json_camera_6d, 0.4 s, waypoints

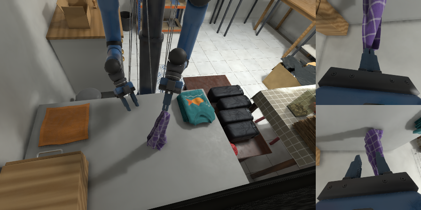R -133 8 825, 40 88 26, 77 -47 43, 41. L 32 14 669, -23 97 2, 97 23 -4, 2. Base. Camera 900, 10 -58 -81
{"right": {"position": [-0.133, 0.008, 0.825], "rotation": [-0.504, -0.032, 0.863, 0.768, -0.473, 0.431], "gripper": 0.041}, "left": {"position": [0.032, 0.014, 0.669], "rotation": [0.047, -0.014, 0.999, 0.972, 0.232, -0.042], "gripper": 0.002}, "base": [0.000, 0.000, 0.000]}

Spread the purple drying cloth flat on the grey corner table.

{"right": {"position": [-0.149, 0.016, 0.835], "rotation": [-0.530, -0.144, 0.836, 0.786, -0.454, 0.420], "gripper": 0.038}, "left": {"position": [0.077, 0.038, 0.704], "rotation": [0.031, -0.105, 0.994, 0.983, 0.185, -0.011], "gripper": 0.003}, "base": [0.000, 0.000, -0.001]}
